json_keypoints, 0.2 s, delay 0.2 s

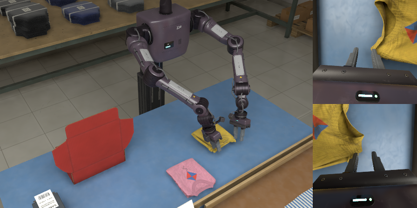R 652 -75 49, 29 24 -93, 96 -7 28, 34. L 661 82 48, 29 -23 -93, -96 -6 -28, 34. Base. Camera 1588 -1091 1350, -67 45 -60, 56 83 -1
{"right": {"points": [618.0, -103.4, 160.2, 626.2, -73.4, 41.2, 678.2, -77.0, 56.2]}, "left": {"points": [626.9, 110.1, 159.5, 635.6, 80.5, 40.4, 686.9, 84.0, 55.4]}, "base": [0.0, 0.0, 0.000]}

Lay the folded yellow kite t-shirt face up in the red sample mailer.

{"right": {"points": [604.4, -120.8, 195.8, 620.9, -90.9, 77.6, 671.7, -95.4, 96.1]}, "left": {"points": [613.6, 127.6, 195.3, 630.5, 97.3, 77.4, 680.7, 101.8, 95.6]}}
